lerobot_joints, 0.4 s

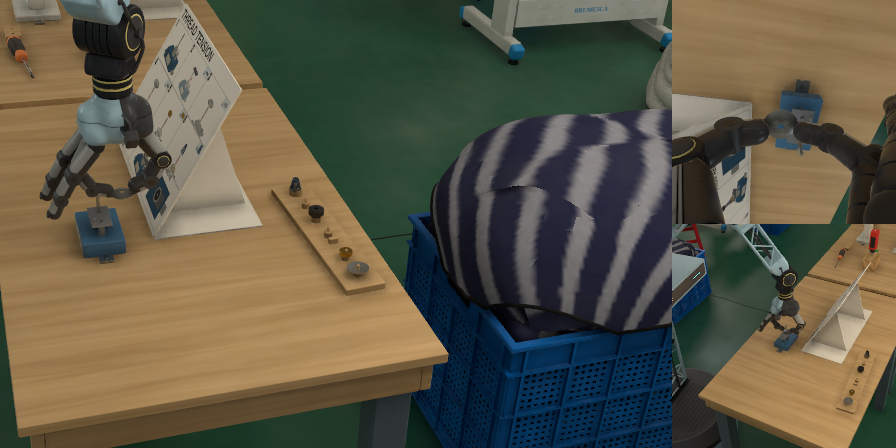R joints 15 41 31 119 -42 30 -131, 615 103 116, 1 0 -100, -100 4 -1, 23, tips 0 -27 158, 30 109 169, 0 19 160, -30 109 169. Torso joints 562. Camera 251 -1349 952, 40 76 -51, 90 -43 6
{"j1.pos": 14.5, "j2.pos": 41.3, "j3.pos": 30.6, "j4.pos": 118.9, "j5.pos": -41.8, "j6.pos": 30.3, "j7.pos": -130.6, "grip.pos": 15, "thumb_x.pos": 0.0, "thumb_y.pos": -27.0, "thumb_z.pos": 157.7, "index_x.pos": 30.3, "index_y.pos": 108.5, "index_z.pos": 169.1, "middle_x.pos": 0.0, "middle_y.pos": 19.4, "middle_z.pos": 160.1, "ring_x.pos": -30.3, "ring_y.pos": 108.9, "ring_z.pos": 168.9, "t1.pos": 562.1}

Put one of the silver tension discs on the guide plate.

{"j1.pos": 8.0, "j2.pos": 41.2, "j3.pos": 29.5, "j4.pos": 120.6, "j5.pos": -42.4, "j6.pos": 28.6, "j7.pos": -123.9, "grip.pos": 5, "thumb_x.pos": 0.0, "thumb_y.pos": -24.4, "thumb_z.pos": 156.8, "index_x.pos": 30.3, "index_y.pos": 108.2, "index_z.pos": 169.3, "middle_x.pos": 0.0, "middle_y.pos": 14.9, "middle_z.pos": 158.4, "ring_x.pos": -30.3, "ring_y.pos": 108.5, "ring_z.pos": 169.1, "t1.pos": 562.1}
